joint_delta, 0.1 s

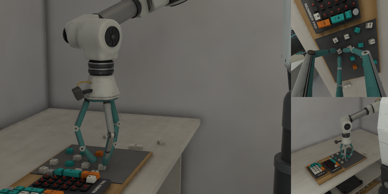R joints 80 41 -104 101 -104 71 -65, 451 -120 39, 0 0 -100, 62 -79 0, 26, tips 0 -19 199, 17 10 199, -17 10 199. Torso joints 395. Base. Camera 138 891 399, 20 -96 -20, -98 -20 1

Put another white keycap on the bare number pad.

R498500499499498498502501t500500500i500500500m500500500
